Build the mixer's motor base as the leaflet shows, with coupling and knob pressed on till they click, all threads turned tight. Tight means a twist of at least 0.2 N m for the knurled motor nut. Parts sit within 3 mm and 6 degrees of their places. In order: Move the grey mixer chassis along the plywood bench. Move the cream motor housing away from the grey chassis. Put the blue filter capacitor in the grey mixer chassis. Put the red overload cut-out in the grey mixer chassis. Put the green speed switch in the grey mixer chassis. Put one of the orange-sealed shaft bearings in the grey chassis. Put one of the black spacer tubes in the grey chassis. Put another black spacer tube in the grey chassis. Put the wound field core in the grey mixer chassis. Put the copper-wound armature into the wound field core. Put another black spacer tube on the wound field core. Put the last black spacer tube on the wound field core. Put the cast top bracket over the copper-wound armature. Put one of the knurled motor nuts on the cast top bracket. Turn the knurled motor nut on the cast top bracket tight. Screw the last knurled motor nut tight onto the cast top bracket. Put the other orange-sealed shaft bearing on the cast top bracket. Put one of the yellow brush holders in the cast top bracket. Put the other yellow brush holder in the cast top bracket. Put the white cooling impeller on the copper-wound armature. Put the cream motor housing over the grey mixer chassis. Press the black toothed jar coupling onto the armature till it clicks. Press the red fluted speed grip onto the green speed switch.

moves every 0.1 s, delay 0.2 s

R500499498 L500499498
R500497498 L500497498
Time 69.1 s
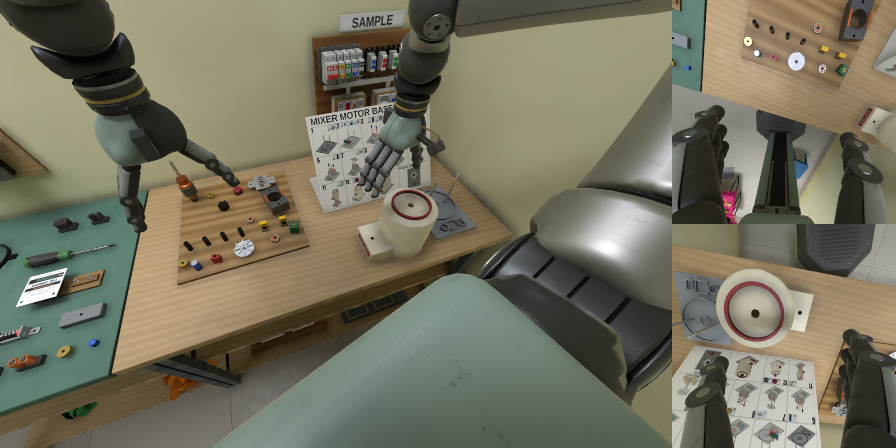C551 R530589358499600500416499445126t500425645i523574647m500574647r477574647e591501317 L435570320500600500584500555126t500576645i523426647m500426647r477426647e408489248 E467551

R500492499e498493501 L500493498e501494502
R499485499e498486502 L500486498e500487502
R499480498e498480502 L499480498e500481502
R500476498e498478500 L499476498e502479501
R500473498e498477499 L500474498e503478501
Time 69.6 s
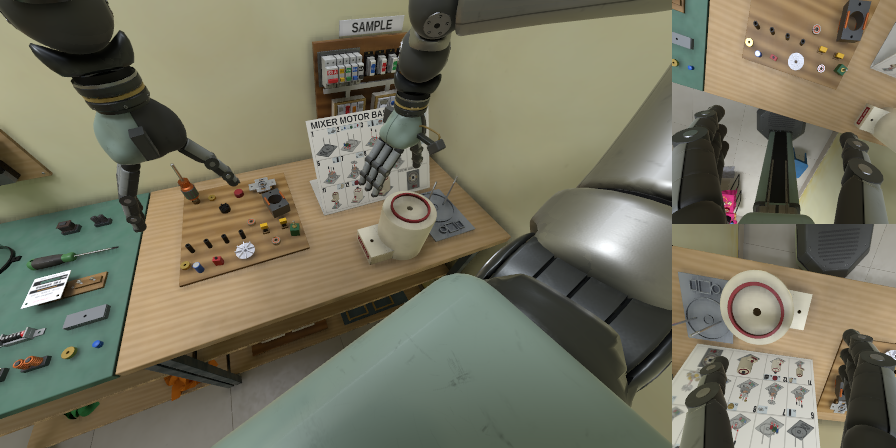C551 R530589358499600500416499445126t500425645i523574647m500574647r477574647e591502317 L435570320500600499584500555126t500576645i523426647m500426647r477426647e408489248 E467551

R500474498e498477500 L500475498e503479501
R500478499e498479501 L500478499e502480502
R500481499e498480502 L500481499e501481502
R500481499e498480502 L500481499e500481502
R500479498e499480502 L499480498e500481502
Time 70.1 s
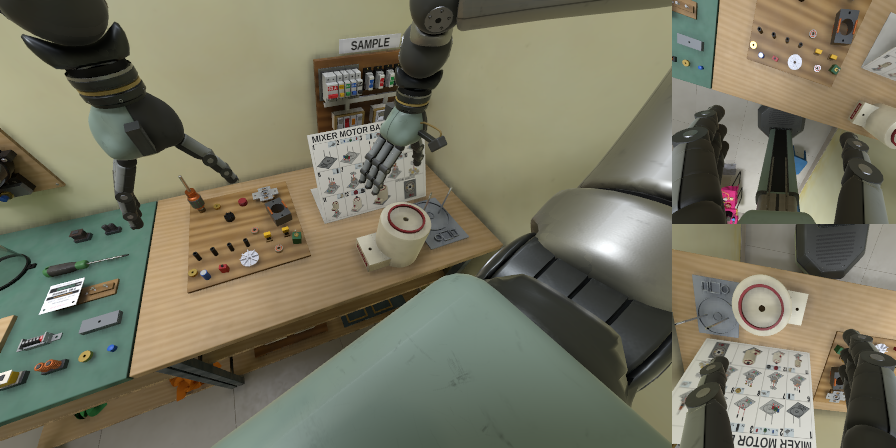C551 R530587358499600500416499445126t500425645i523574647m500574647r477574647e591501316 L435568320500600499584500555126t500576645i523426647m500426647r477426647e409489247 E467551

R500477498e499479501 L499478498e501480501
R499478498e498479501 L500478498e501480502
R500479498e498479502 L500479498e501481502
R500479498e498479502 L500480498e501481502
R500480498e498480502 L500480498e501481502
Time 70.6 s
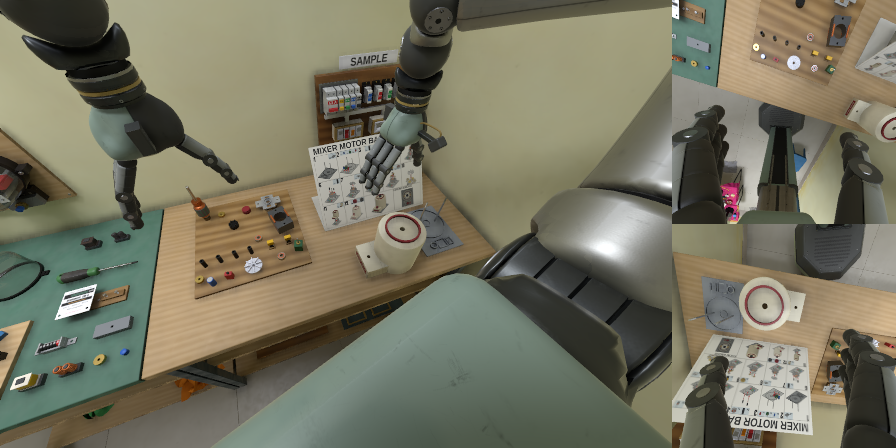C551 R530587358499600500416499445126t500425645i523574647m500574647r477574647e591502316 L435568320500600499584500555126t500576645i523426647m500426647r477426647e409489247 E467551

R499481498e498480502 L499481498e500481502
R499486498e499482504 L499486498e498483503
R500491499 L500492498e498490503
R500497499
hold
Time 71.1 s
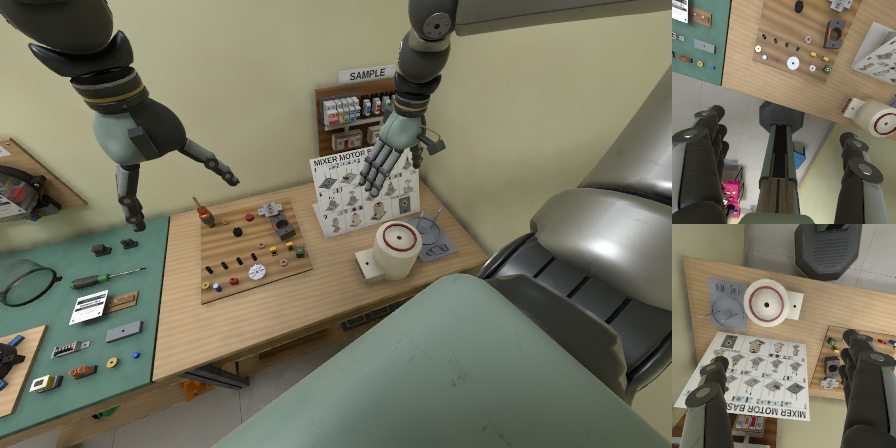C551 R530589358499600500416499445126t500425645i523574647m500574647r477574647e591502317 L435570320500600499584500555126t500576645i523426647m500426647r477426647e408489248 E467551

hold
hold
hold
L499499498 B501500497
B502501489
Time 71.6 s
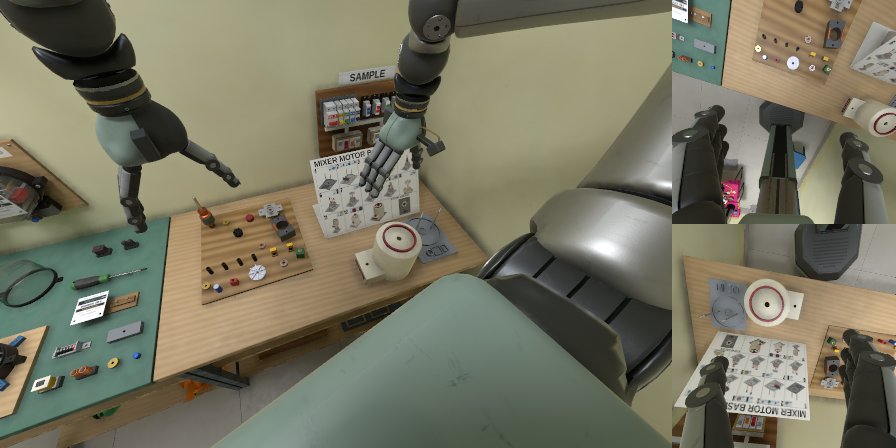C551 R530590358499600500416499445126t500425645i523574647m500574647r477574647e591501317 L435570320500600499584500555126t500576645i523426647m500426647r477426647e408489248 E467551

B504503477
B505504465
B507505455
B509505447
B511506439
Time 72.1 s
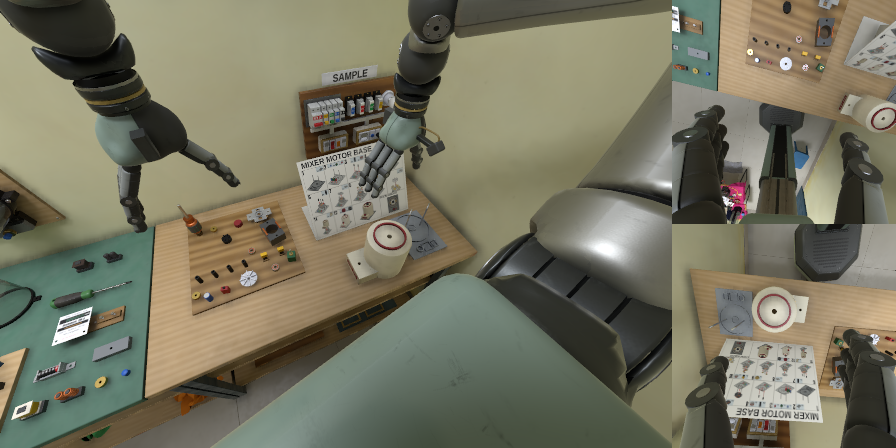C551 R530589358499600500416499445126t500425645i523574647m500574647r477574647e590501318 L435570320500600499584500555126t500576645i523426647m500426647r477426647e408489246 E467551

B512507431
B512507427
B513508423
B513508423
B513508421
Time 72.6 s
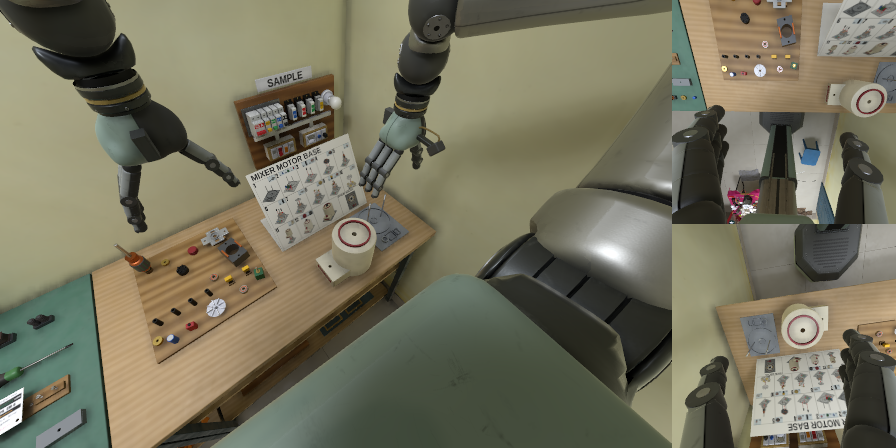C551 R530589358499600500416499445126t500425645i523574647m500574647r477574647e589501319 L435570320500600499584500555126t500576645i523426647m500426647r477426647e408489245 E467551

B513507425
B512507428
B511506435
B510506442
B509505449
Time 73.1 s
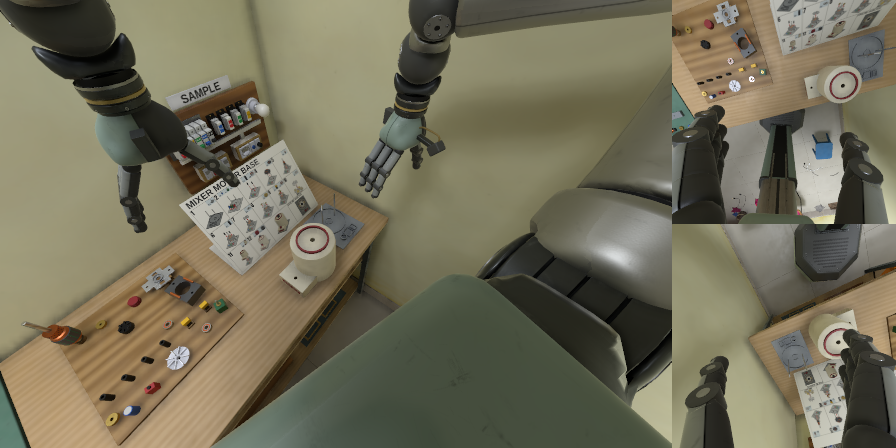C551 R530590358499600500416499445126t500425645i523574647m500574647r477574647e589501319 L435570320500600499584500555126t500576645i523426647m500426647r477426647e408489245 E467551

B507504458
B505503470
B503502481
hold
hold
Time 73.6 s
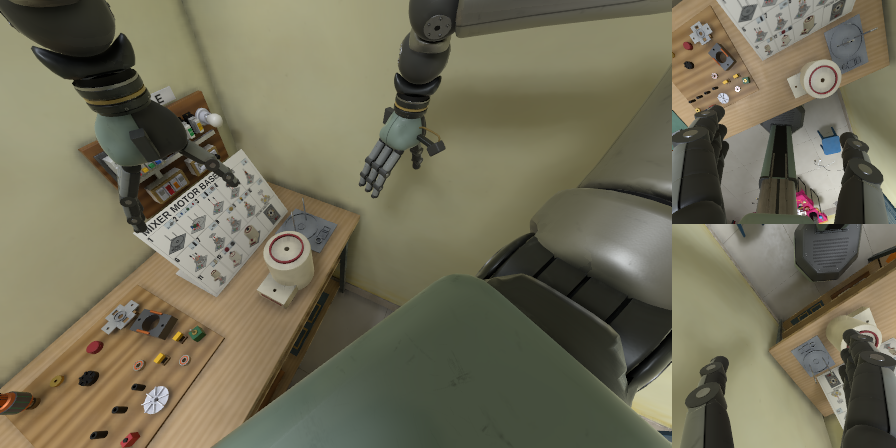C551 R530589358499600500416499445126t500425645i523574647m500574647r477574647e590501317 L435570320500600499584500555126t500576645i523426647m500426647r477426647e408489247 E467551

hold
hold
hold
hold
E508500
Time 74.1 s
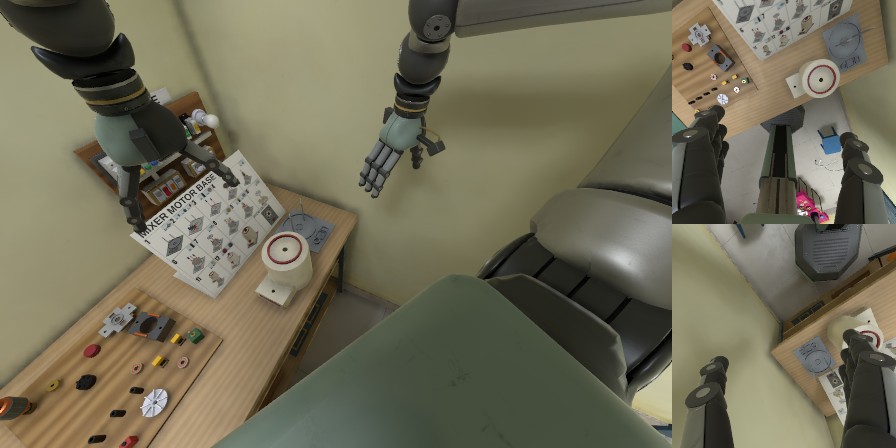C551 R530589358499600500416499445126t500425645i523574647m500574647r477574647e591501317 L435570320500600499584500555126t500576645i523426647m500426647r477426647e408489248 E467551

E532500
E566500
E597500
E615500
E614500
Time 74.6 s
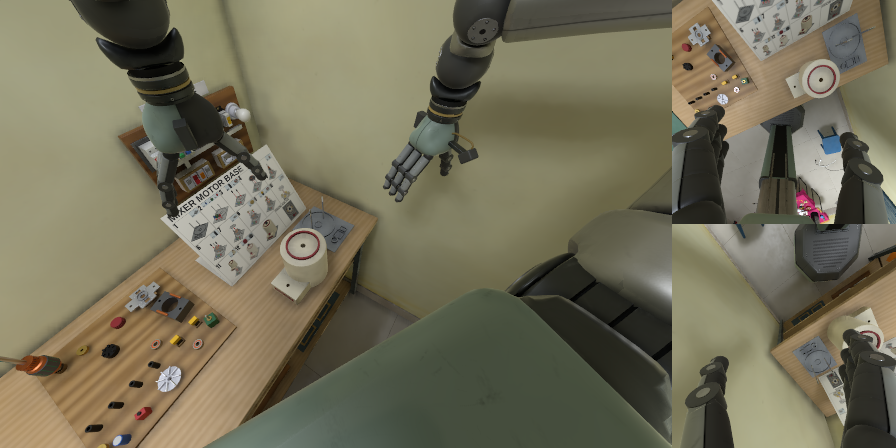C551 R550589351499600500408499460126t500425645i523574647m500574647r477574647e604501300 L451570328500600499592500540126t500576645i523426647m500426647r477426647e412489262 E476551

E595500
E561500
hold
hold
hold
